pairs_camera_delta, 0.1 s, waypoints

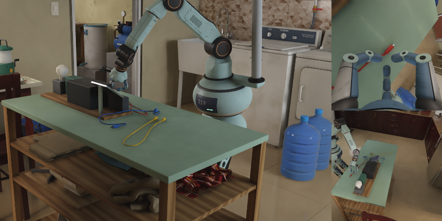R -281 -114 2205, -32 68 66, 50 -47 73, 23, tips 0 -20 133, 17 10 133, -17 10 133. Base. Camera 565, 3 -96 -28

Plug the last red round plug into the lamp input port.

position x=-5 y=+6 z=+12 rotation rx=+0.1 ry=-0.6 rz=+0.0 grip=-1 thumb thumb_x=+0 thumb_y=+1 thumb_z=-1 index index_x=+0 index_y=+0 index_z=+0 middle middle_x=+0 middle_y=+0 middle_z=+0 | base forward=+0 left=+0 turn_left=+0.0
